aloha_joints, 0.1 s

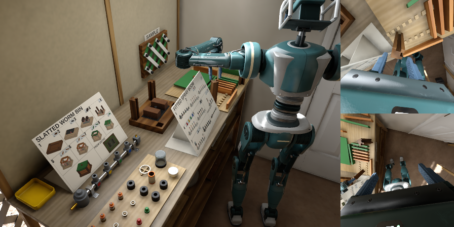R joints 143 25 -112 87 -43 97 -124, 404 -103 1332, 0 0 -100, 0 -100 0, 110. L joints 83 94 -84 134 -81 94 63, 255 348 1053, -17 -7 -98, 38 -92 0, 52. Torso joints 485. Base. Camera -1196 510 1835, 80 7 -59, 7 -100 -1
[1.456, 1.645, -1.471, 2.345, -1.417, 1.639, 1.096, 0.47, 2.503, 0.431, -1.947, 1.527, -0.752, 1.695, -2.157, 1.00, 0.485, 0.000, 0.000, 0.000]

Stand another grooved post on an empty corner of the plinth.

[1.449, 1.645, -1.476, 2.345, -1.425, 1.630, 1.095, 0.47, 2.503, 0.431, -1.947, 1.526, -0.752, 1.696, -2.157, 1.00, 0.485, 0.000, 0.000, 0.000]
